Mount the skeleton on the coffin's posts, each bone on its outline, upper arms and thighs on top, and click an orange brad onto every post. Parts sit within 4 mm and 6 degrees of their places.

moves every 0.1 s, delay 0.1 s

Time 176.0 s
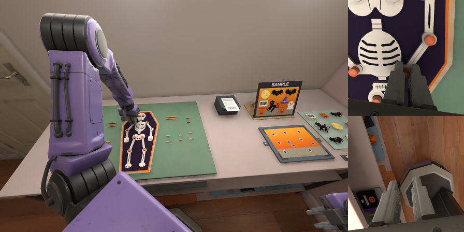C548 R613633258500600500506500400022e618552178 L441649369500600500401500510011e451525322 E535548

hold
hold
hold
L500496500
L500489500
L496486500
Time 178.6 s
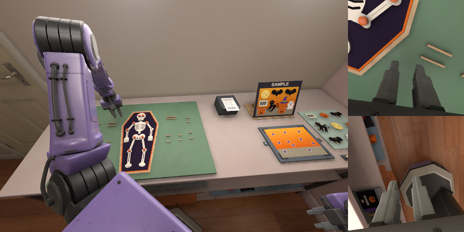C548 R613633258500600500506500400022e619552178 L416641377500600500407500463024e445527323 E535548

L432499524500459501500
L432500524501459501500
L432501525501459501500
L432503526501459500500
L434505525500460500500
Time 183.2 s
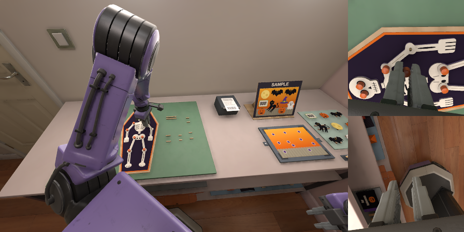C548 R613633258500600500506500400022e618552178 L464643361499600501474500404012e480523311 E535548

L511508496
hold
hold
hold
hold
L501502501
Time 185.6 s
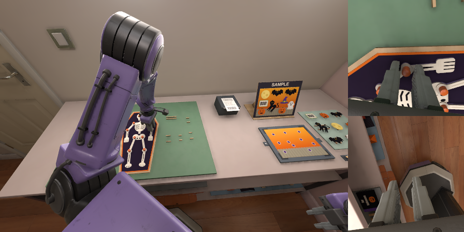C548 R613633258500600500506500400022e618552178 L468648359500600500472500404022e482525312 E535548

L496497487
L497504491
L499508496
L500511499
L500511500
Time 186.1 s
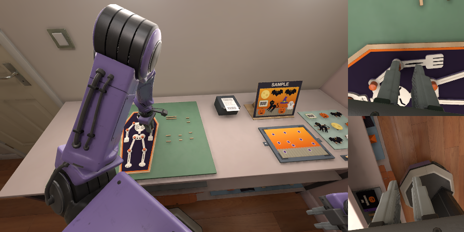C548 R613633258500600500506500400022e619552178 L467646356500600500472500404022e481522310 E535548

L500514500
L500515500
L500515500
hold
hold
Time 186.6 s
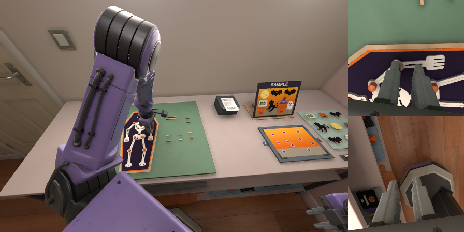C548 R613633258500600500506500400022e618553180 L467647357500600503472503404022e480523312 E535548

L500503500
L500493500
L500491500
L500491500
hold
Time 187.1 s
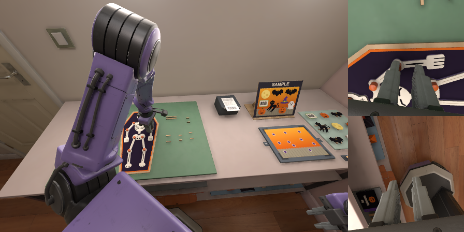C548 R613633257500600500506500400022e619552177 L467646355500600501472501404022e481522308 E535548

hold
hold
hold
hold
L487496500500500500540
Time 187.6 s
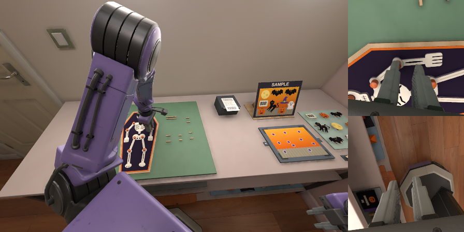C548 R613633258500600500506500400022e619552178 L467645355500600500472500404022e481521308 E535548

L472492501500500500540
L454487502500500500540
L442485503500500500518e473492504
L435483503
L433482503
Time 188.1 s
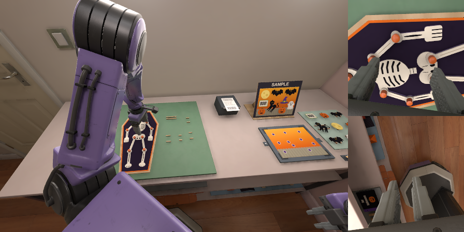C548 R613633258499600500506500400022e618552178 L454641356500600500472500404080e474519309 E535548

L433481503
L433482503
L432482503
L433482504500499501500
L440484503
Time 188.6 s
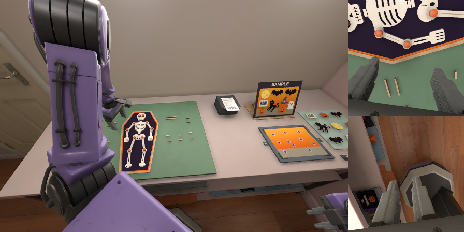C548 R613633258499600500506500400022e618552178 L425633358501600500472500404080e459517311 E535548

L450486503
L469491502
L485495501
L496499500
hold
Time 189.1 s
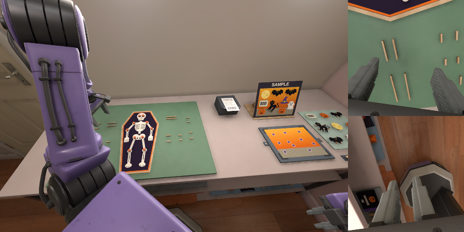C548 R613633258500600500506500400022e619552178 L407628359500600500473500404080e450517313 E535548

hold
hold
hold
hold
hold
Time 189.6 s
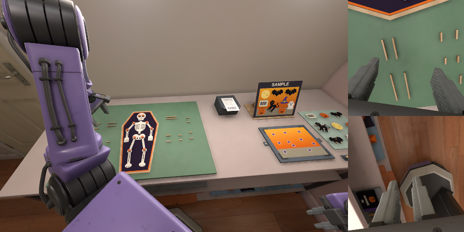C548 R613633258500600500506500400022e619552178 L406628359500600500473500404080e450517313 E535548

hold
hold
hold
hold
hold
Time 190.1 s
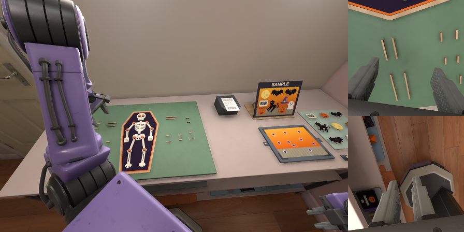C548 R613633258500600500506500400022e618552178 L406628359500600500473500404080e450517313 E535548

done
